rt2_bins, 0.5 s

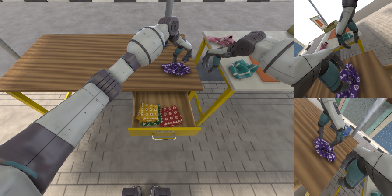R 773 -391 903, -1 -1 -100, 96 28 -1, 32, tips 21 32 153, 30 84 154, 6 84 155. L 838 -223 907, 0 1 -100, -30 95 0, 48, tips 21 -24 153, 30 -92 155, 6 -92 155. Base. Head 0 56. Camera 198 0 1406, 56 0 -83, 0 -100 0

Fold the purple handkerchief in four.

0 130 119 128 128 128 137 187 128 128 128 128 128 128 128 128 128 138 105 126 128 127 97 152 128 128 128 128 128 128 128 128 128 128 128 128 128 128
